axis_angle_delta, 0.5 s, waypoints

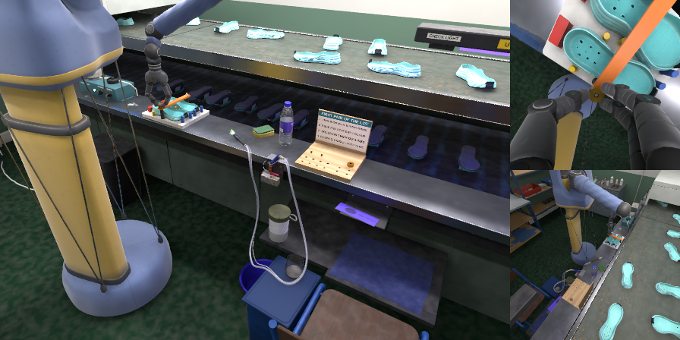R 463 -106 862, 0 1 -100, 28 -96 -1, 17, tips 0 -21 176, 15 19 177, -15 19 177. Base. Camera -1010 -1080 1562, 80 24 -55, 30 -96 1

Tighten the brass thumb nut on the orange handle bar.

position: 0.2 -0.1 0.0; rotation: -0.01 0.01 -1.00 57.0; gripper: 0.2; thumb: 0.0 0.7 -0.3; index: 0.0 -0.4 -0.1; middle: 0.0 -0.4 -0.1
base: 0.0 0.0 0.0
